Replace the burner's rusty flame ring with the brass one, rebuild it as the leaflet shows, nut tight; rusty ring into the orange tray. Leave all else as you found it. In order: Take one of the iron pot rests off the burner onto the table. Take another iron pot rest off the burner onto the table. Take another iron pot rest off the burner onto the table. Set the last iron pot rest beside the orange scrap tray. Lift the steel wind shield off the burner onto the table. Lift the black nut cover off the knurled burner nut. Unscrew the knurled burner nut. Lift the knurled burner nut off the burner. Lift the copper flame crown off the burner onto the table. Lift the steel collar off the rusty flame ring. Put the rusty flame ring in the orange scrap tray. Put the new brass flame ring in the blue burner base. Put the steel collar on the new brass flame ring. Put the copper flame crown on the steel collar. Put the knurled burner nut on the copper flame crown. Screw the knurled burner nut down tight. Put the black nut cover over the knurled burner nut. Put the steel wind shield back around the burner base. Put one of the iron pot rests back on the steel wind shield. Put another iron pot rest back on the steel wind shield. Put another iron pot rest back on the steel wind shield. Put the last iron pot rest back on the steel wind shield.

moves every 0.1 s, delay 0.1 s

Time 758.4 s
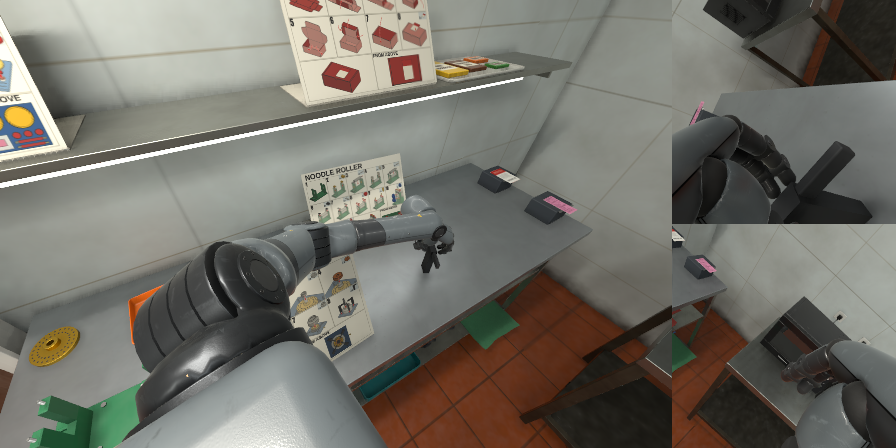C544 R641547226499600500582501558096t517487622i529606623m506607625r482607621e589535138 L584659391501596527400499506042t517483624i526424625m506424625r487460562e484595337 E554543

L483474502499506500500t500501500i500499500
L468484504498513501500
L456493505498518502500r500500501
L449498506498520502500
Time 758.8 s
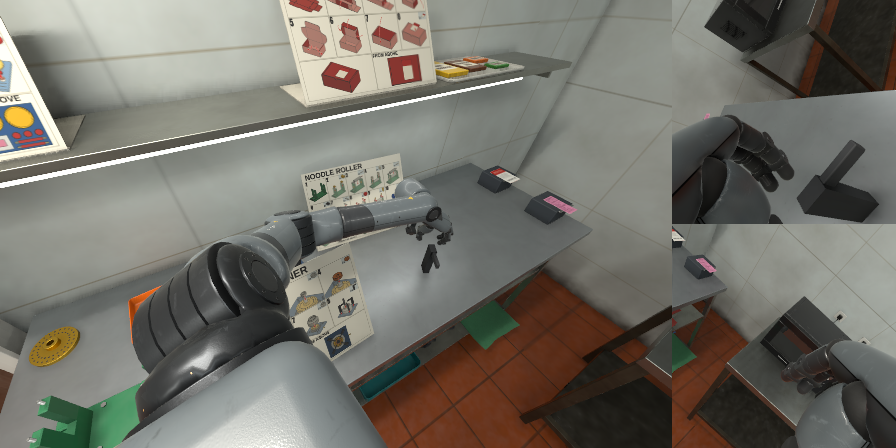C544 R641547226499600500582501558096t517487622i529606623m506607625r482607621e589535139 L574649393504597526402499519047t517485624i526422625m506421625r487460566e472590341 E554543

L446500507497521502500
L446499507497522502500
L446499506497522502500
L446500506498522502500
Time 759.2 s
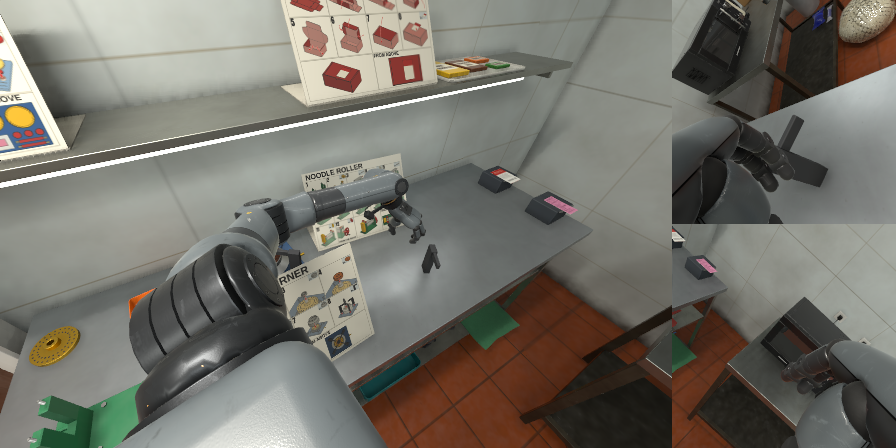C544 R641547226499600500582501558096t517487622i529606623m506607625r482607621e589535138 L551649395508597521413497549047t517485624i526422625m506421625r487460566e461585342 E554543

L446500505498522502500
L446500503497522503500
L446500500497522503500e490488502
L446501497497521503500
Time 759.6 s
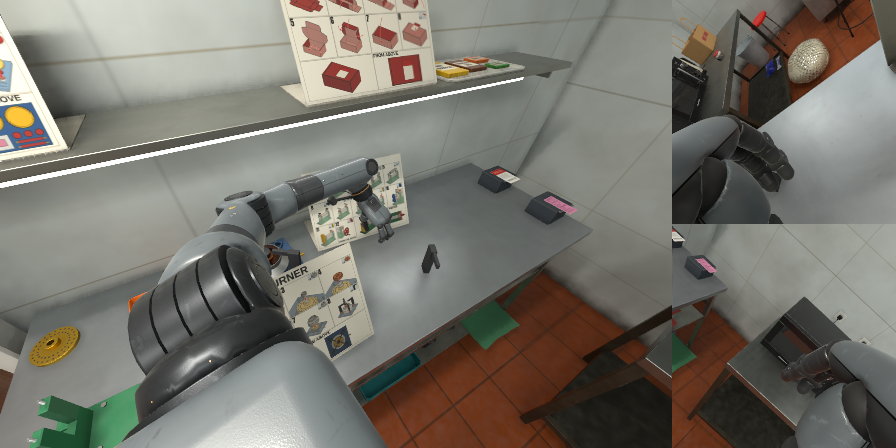C544 R641547226499600500582501558096t517487622i529606623m506607625r482607621e589535138 L528649397512598516434496575047t517485624i526422625m506421625r487460566e455581342 E554543

L447500494497521502500
L446500491497522502500
L447500490498522503500
L447500489498521503500
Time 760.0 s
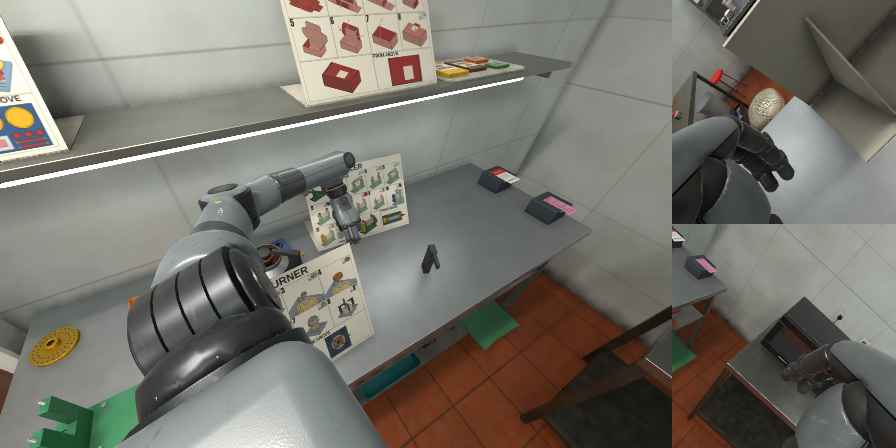C544 R641547226499600500582501558096t517487622i529606623m506607625r482607621e589535138 L504649394513599509461497592047t517485624i526422625m506421625r487460566e448577341 E554543

L447500488497521502500
L448500488497522502500e483486496
L449500489498521503500
L452500490498519503500
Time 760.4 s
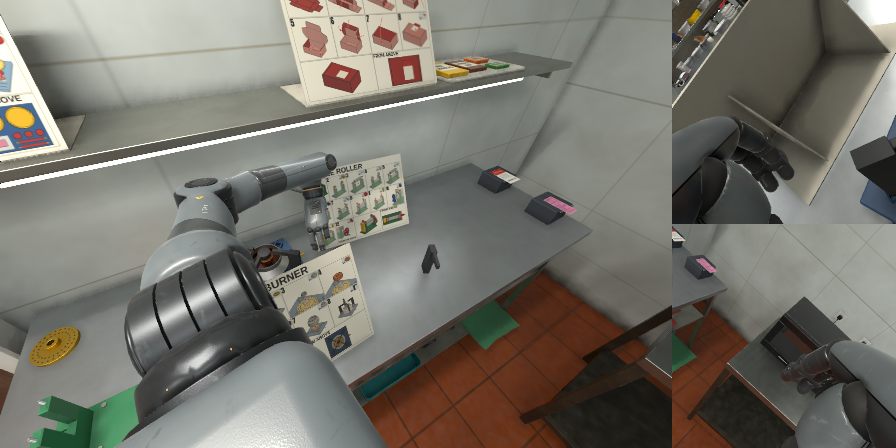C544 R641547226499600500582501558096t517487622i529606623m506607625r482607621e589535138 L479649389511599502496498600047t517485624i526422625m506421625r487460566e439571339 E554543

L463500492498515502500
L475499495499511501500
L488500497
L496500499499501501500
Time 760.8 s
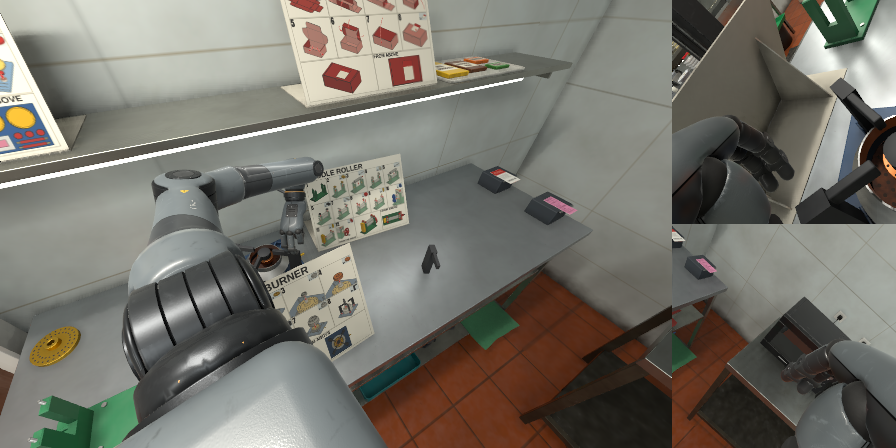C544 R641547226499600500582501558096t517487622i529606623m506607625r482607621e589535138 L467649386510600499513500599047t517485624i526422625m506421625r487460566e435568337 E554543

hold
hold
hold
Le499506498
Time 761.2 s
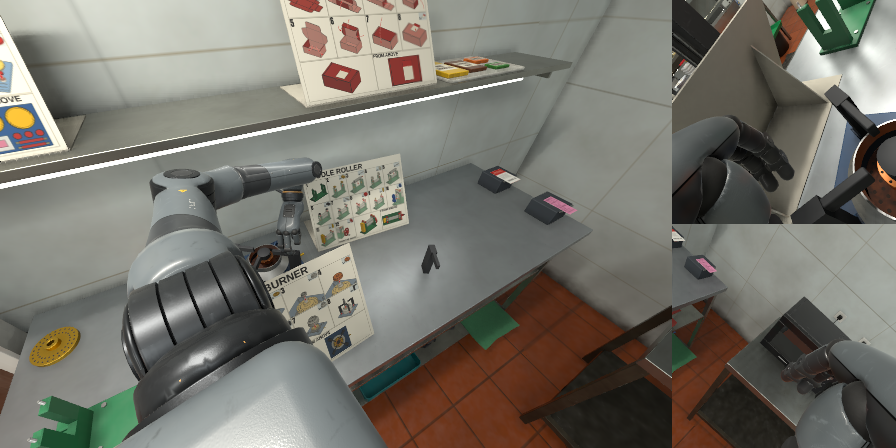C544 R641547226499600500582501558096t517487622i529606623m506607625r482607621e588535138 L466649386509600498513501599047t517485624i526422625m506421625r487460566e435568337 E554543

Le498515495
Le498519493
Le499520493
hold
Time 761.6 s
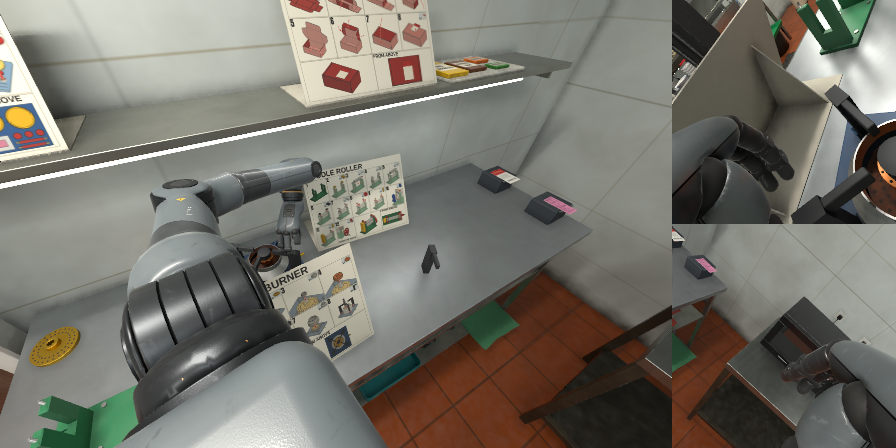C544 R641547226499600500582501558096t517487622i529606623m506607625r482607621e589535138 L467649386510600498513500599047t517485624i526422625m506421625r487460566e435576335 E554543

hold
hold
L500505499t500499500i500501500m500501500
L501511498501501500500t500495500i500505500m500505500
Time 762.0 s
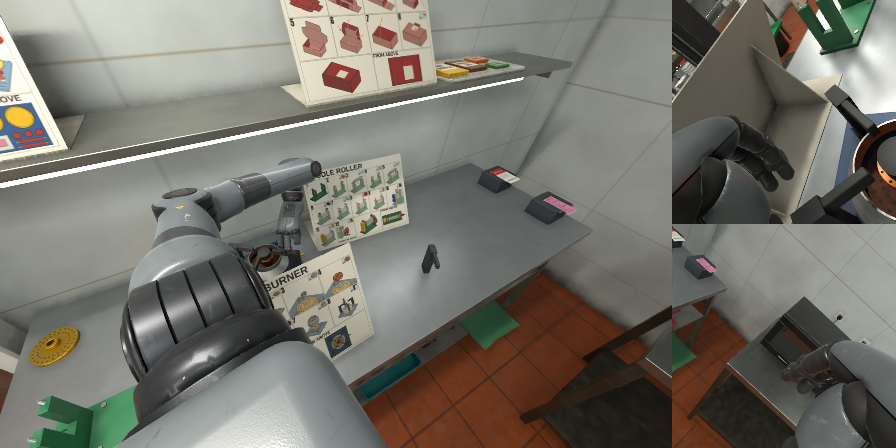C544 R641547226499600500582501558096t517487622i529606623m506607625r482607621e589535138 L467649386509600498513500599047t517485624i526422625m506421625r487460566e435577335 E554543

L501517499e503502501
L501521499500500499500t500495500i500505500m500505500e506504502
L502521500500500499500t500496500i500505500m500505500
L502519499t500496500i500505500m500505500
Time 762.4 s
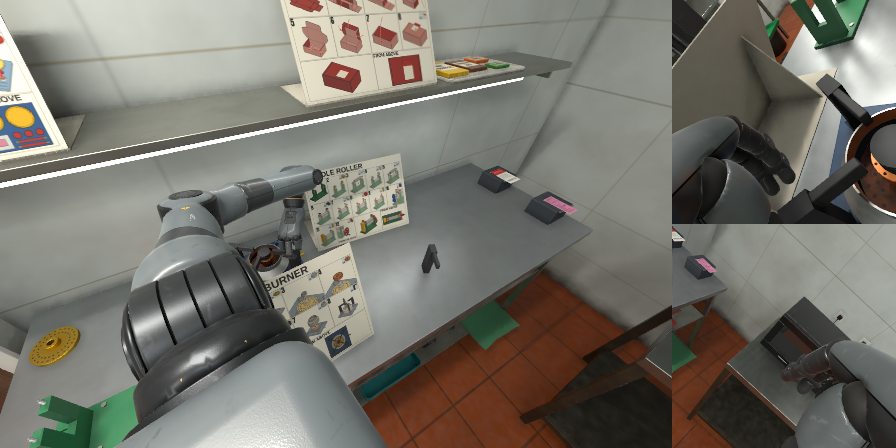C544 R641547226499600500582501558096t517487622i529606623m506607625r482607621e589535138 L467657386510599499514500599037t517480624i526427625m506427625r487460566e437579335 E554543

L502513500t500496500i500505500m500505500
L500508500t500496500i500505500m500505500
Lt500496500i500505500m500505500
Lt500495500i500505500m500505500
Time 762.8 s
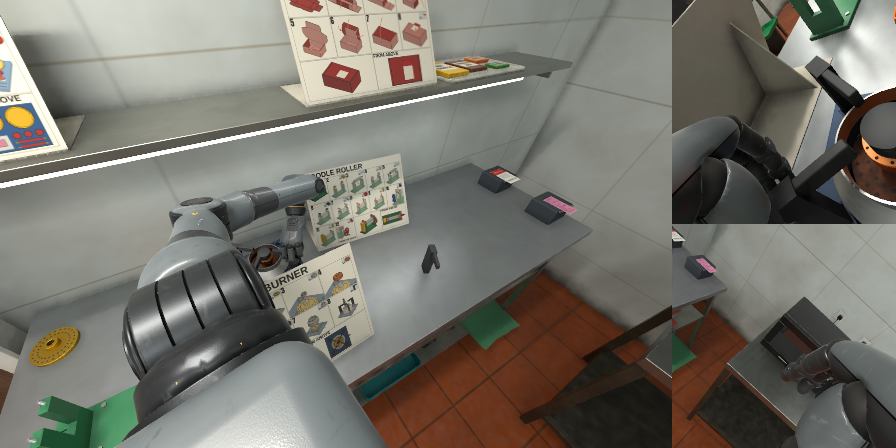C544 R641547226499600500582501558096t517487622i529606623m506607625r482607621e589535138 L468662386510599499514500599027t517476624i525433625m506433625r487460566e439582335 E554543

Lt500495500i500505500m500505500
L500500500t500495500i500505500m500506500
Lt500495500i499505500m500506500
Lt501493498i500503499m500503498
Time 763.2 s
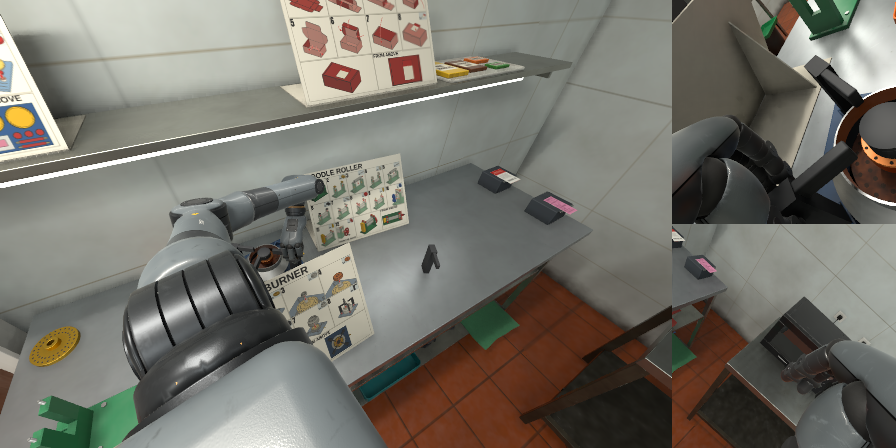C544 R641547226499600500582501558096t517487622i529606623m506607625r482607621e589535138 L468662386510599499514500599018t517472624i525438625m506438625r487460566e439582335 E554543

Lt502479493i499509496m500508495r500500498
Lt504467486i499515494m500514492r500500497
L500498500t504466485i499517493m500516492
L500489500t504466485i498518493m500517492r500500497
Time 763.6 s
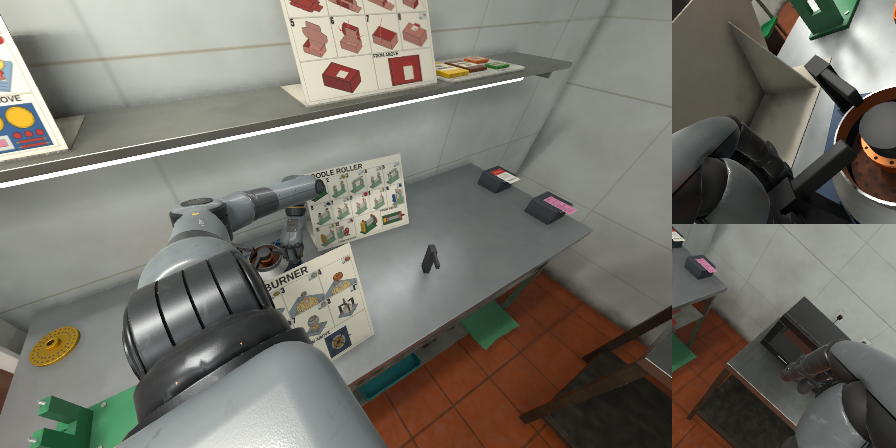C544 R641547226499600500582501558096t517487622i529606623m506607625r482607621e589535138 L468662385510599499514500599014t517469623i525439625m506439624r487460564e439582335 E554543

L501478500r500500497
L504470500
L508466500t505467485r500500497e493480503
L517471500500496501500e500479508
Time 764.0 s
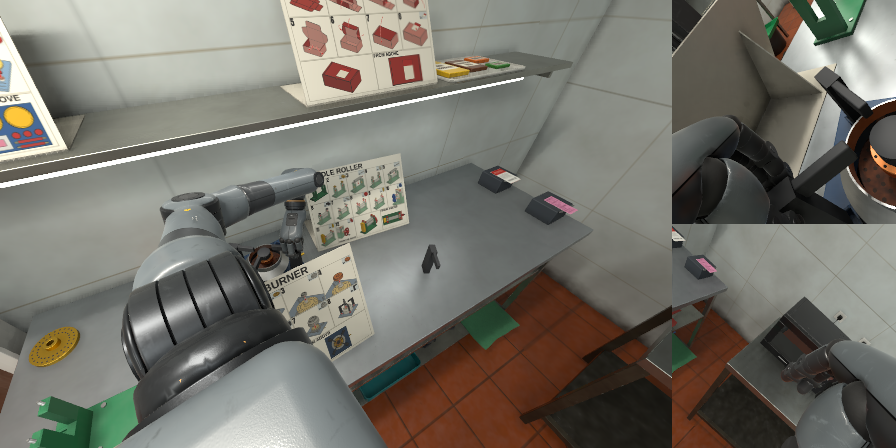C544 R641547226499600500582501558096t517487622i529606623m506607625r482607621e589535138 L469651386510599499514499599014t516469623i525439625m506439624r487460561e435575335 E554543

L527479502500491502500e508489509
L539488504499488502500r500499498e517504508
L549495505499486502500e525513509
L553499505500485502500e528515509
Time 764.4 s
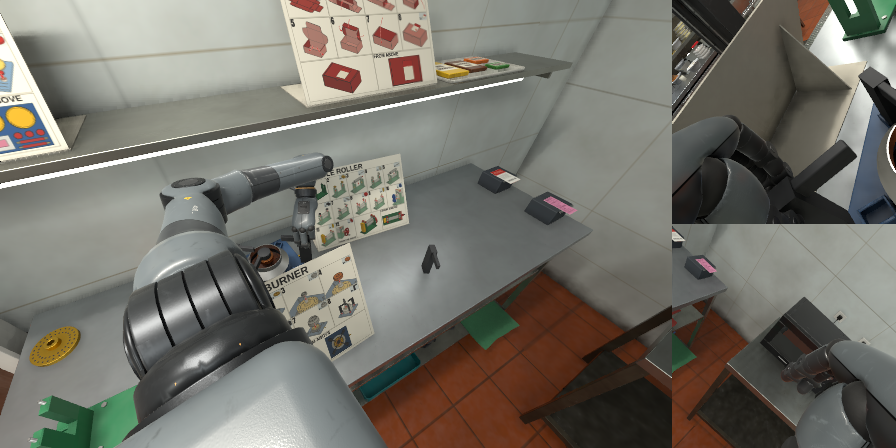C544 R641547226499600500582501558096t517487622i529606623m506607625r482607621e589535138 L486646387507600500497501600014t516469623i525439625m506438624r487459558e442576339 E554543

L553499505500485502500i498519492r500499498e530513509
L553499504500486502500e533511508
L553498503500486502500
L553498501500485502500
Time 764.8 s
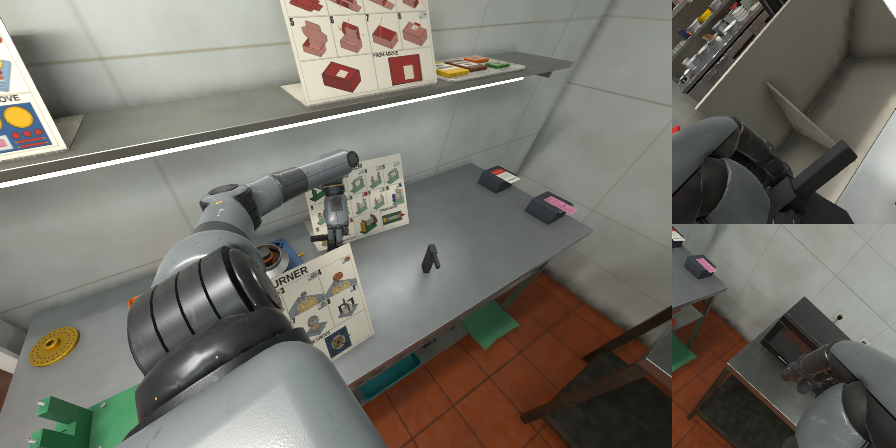C544 R641547226499600500582501558096t517487622i529606623m506607625r482607621e589535138 L509646389503600500475501597014t516469623i525439625m506439624r487458556e457581343 E554543

L551499498500485502500
L549499492501486501500
L548499487502486500500
L546499480502485498500
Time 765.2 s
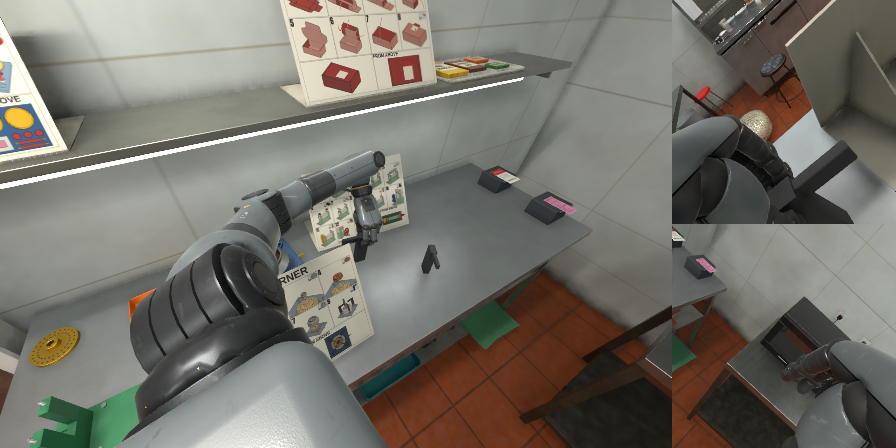C544 R641547226499600500582501558096t517487622i529606623m506607625r482607621e588535138 L529646387500600500457500590014t516469623i525439625m506439624r486458556e467585343 E554543

L544498475502485497500
L543498471502485497500
L543498470503485497500
L543499469502486497500
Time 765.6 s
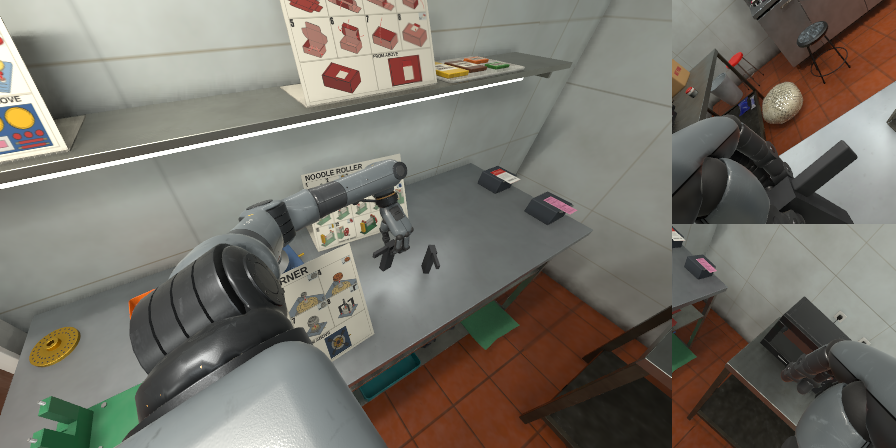C544 R641547226499600500582501558096t517487622i529606623m506607625r482607621e589535138 L549646376503600503437499578014t516469623i525439625m506438624r486458556e466590340 E554543

L544499469502486497500
L542501470502485498500
L538504472502486497500
L529510479502490497500
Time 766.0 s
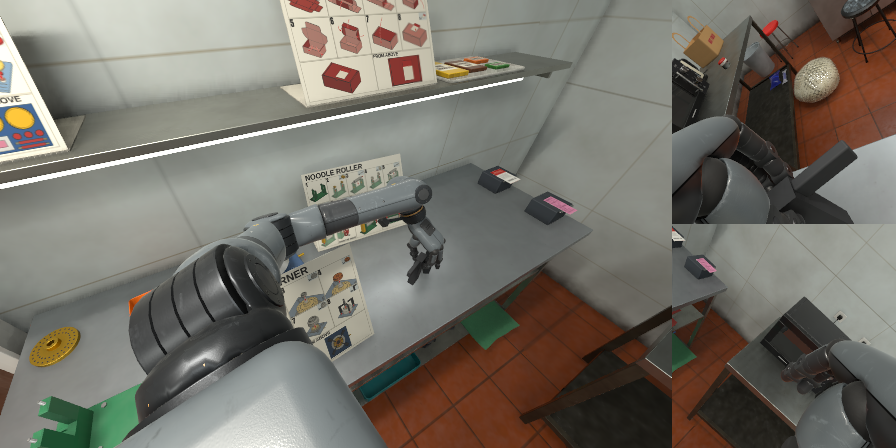C544 R641547226499600500582501558096t517487622i529606623m506607625r482607621e588535138 L567647363504600507421499562014t516469623i525439625m506438624r486458556e469596337 E554543

L518517486501494498500
L509523492501497499500
L504528496
L501528499
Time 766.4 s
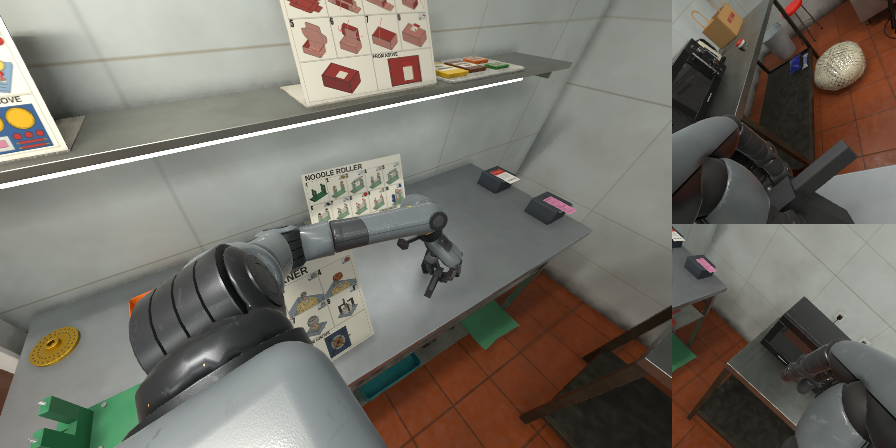C544 R641547226499600500582501558096t517487622i529606623m506607625r482607621e588535138 L575657357505599509416500555014t516469623i525439625m506438624r486458556e473600333 E554543

L500525499
L499518499
L499511499
L499504500
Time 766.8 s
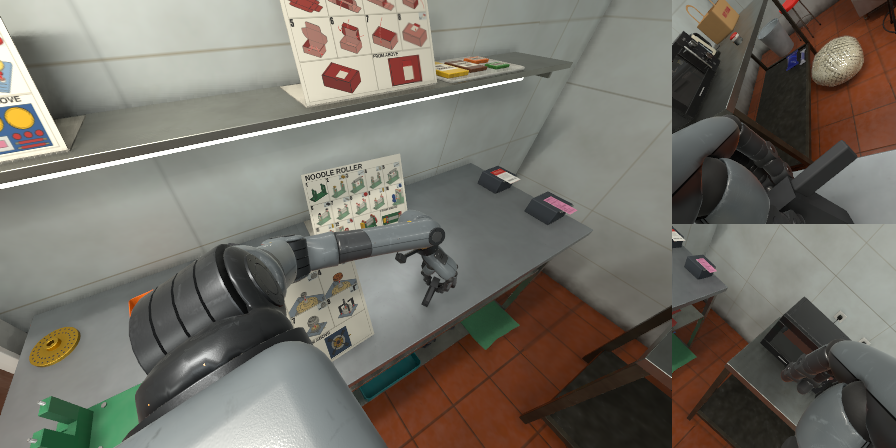C544 R641547226499600500582501558096t517487622i529606623m506607625r482607621e588535138 L576666357506599509416500555014t516469623i525439624m506439624r486458556e475602331 E554543

hold
hold
hold
L500502500t504475490i499514495m500513494r500499500
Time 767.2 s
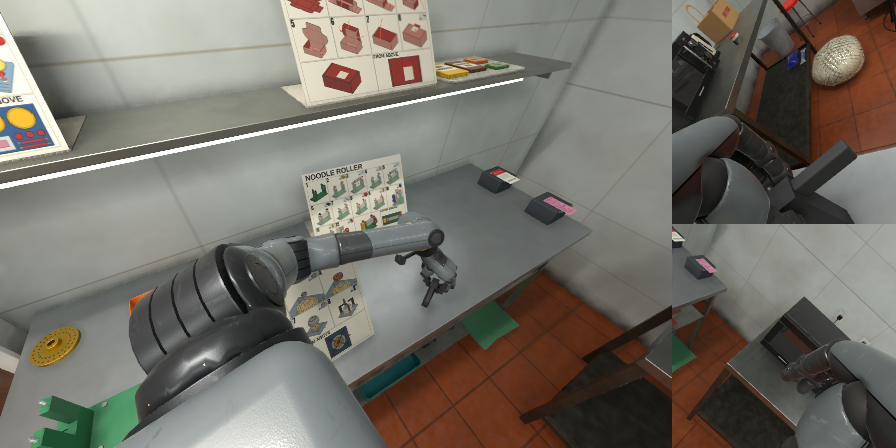C544 R641547226499600500582501558096t517487622i529606623m506607625r482607621e589535138 L576666357506599509416500555014t516469623i525439624m506439624r486458556e475602332 E554543

Lt501491498i500505499m500505499r500499500
L499501499t500501500i500499500m500499500r500501500
Lt500501500r500501500
Lt500501500i500498500m500498500
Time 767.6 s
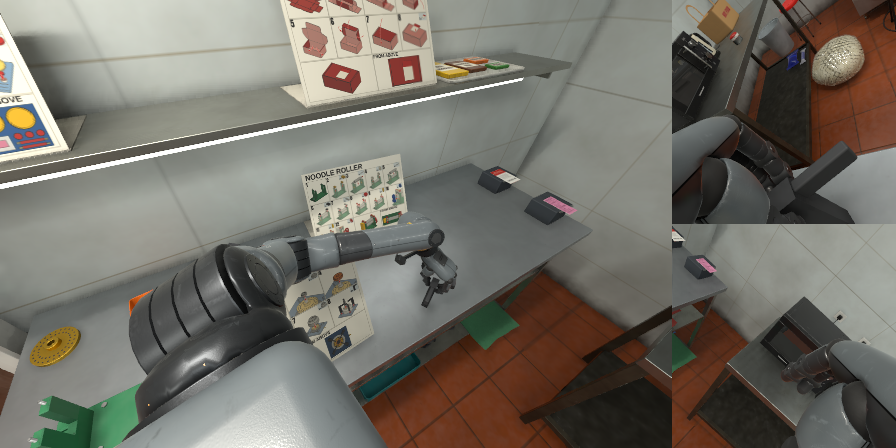C544 R641547226499600500582501558096t517487622i529606623m506607625r482607621e589535138 L576666357506599509416500555018t516472623i525437625m506437625r487458556e475602332 E554543

L500499500t500501500i500498500m500498500
L500490500t500505500i501494500m500494500r500500502
L500479500t501511500i501489500m500489500r500501505
L499470500t501513500i501486500m500486500r500502506
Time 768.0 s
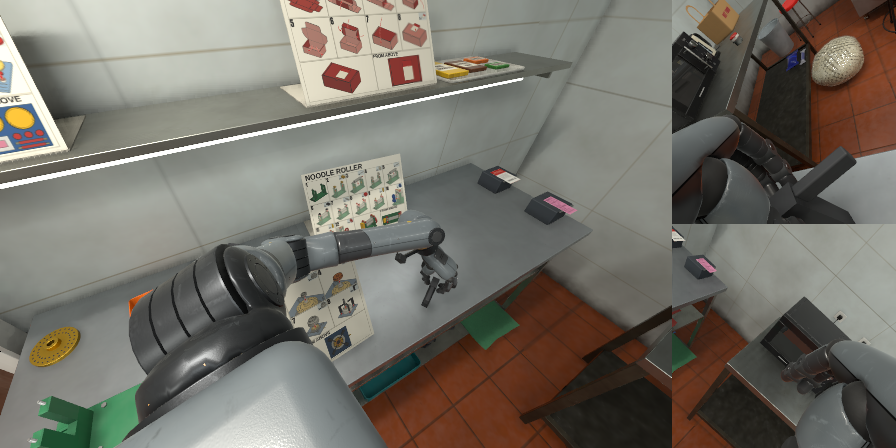C544 R641547226499600500582501558096t517487622i529606623m506607625r482607621e588535138 L575662357506599509417500555028t516476624i525432625m506432625r487458558e474601332 E554543

L498466501i501490500m500490500r500502506
L492469505499499500500t500505500r500500506
L484477509r500500504
L472486516499498501500
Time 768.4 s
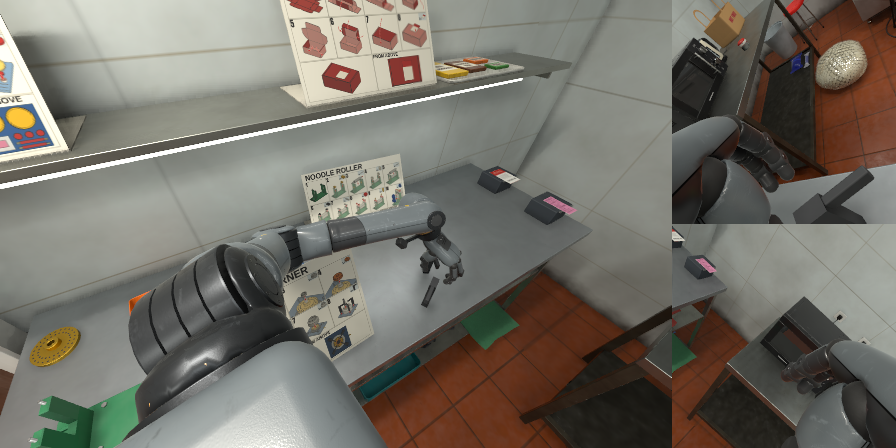C544 R641547226499600500582501558096t517487622i529606623m506607625r482607621e588535138 L572649359506599508416500554047t517485624i526422625m506422625r487460566e469598335 E554543

L462494522498496501500r500500501
L457498525498495501500
L455500525498496501500
L455500525498496501500
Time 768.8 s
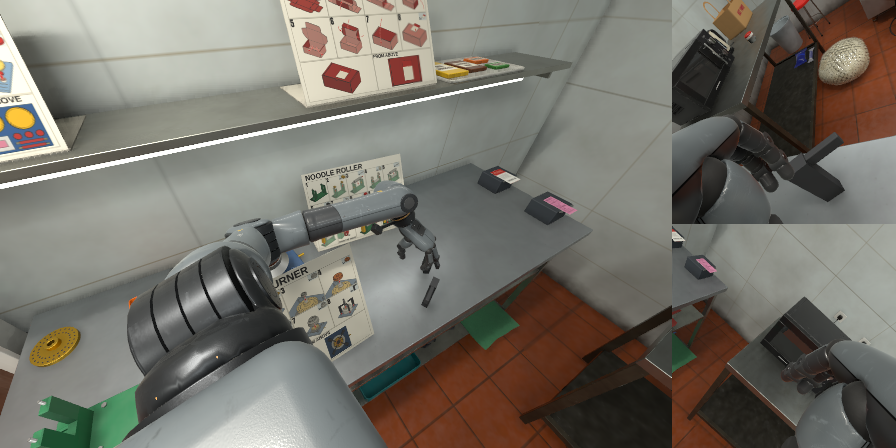C544 R641547226499600500582501558096t517487622i529606623m506607625r482607621e589535138 L554647370504600506413500549048t517486624i526422625m506422625r487460566e456594335 E554543

L455500526498496501500
L456500525498496501500
L456500525498496502500
L456500526498496502500
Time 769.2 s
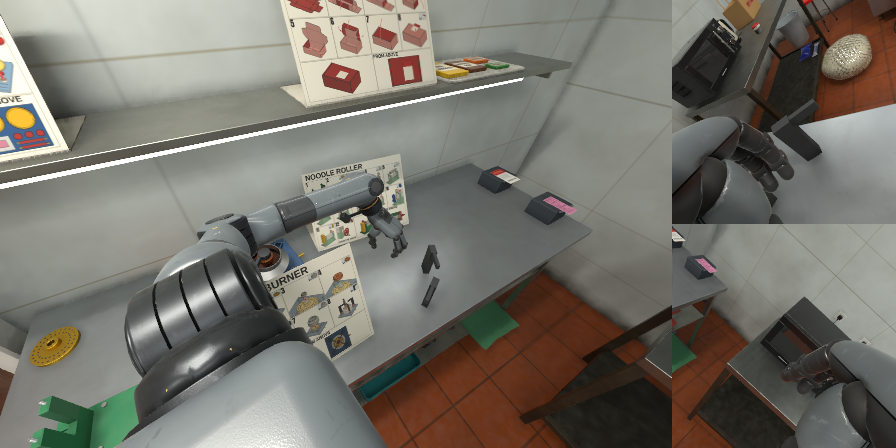C544 R641547226499600500582501558096t517487622i529606623m506607625r482607621e588535138 L534647381502600504410500543048t517486624i526422625m506422625r487460566e446590334 E554543

L455500525498496501500
L455499521498496501500
L455499516498495501500
L455500509498495501500
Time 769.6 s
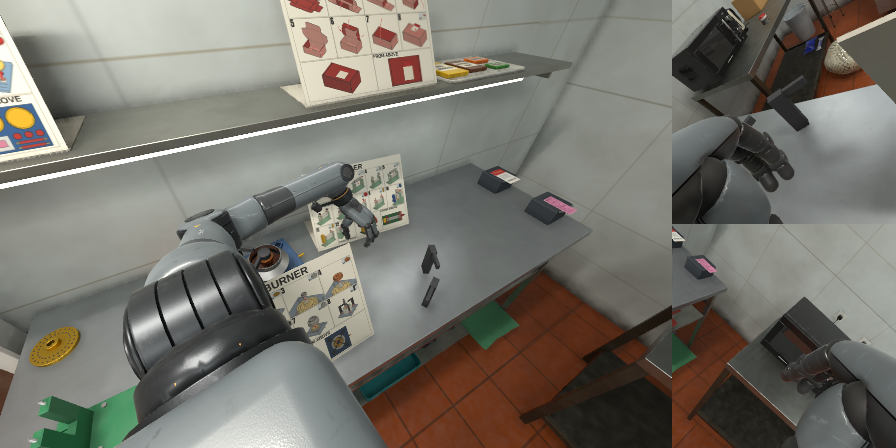C544 R641547226499600500582501558096t517487622i529606623m506607625r482607621e588535138 L511647391501600500407501536048t517486624i526422625m506422625r487460566e439587333 E554543

L455500501498496501500
L454500493499496502500
L454500487498496501500e468489481
L454500482498496501500
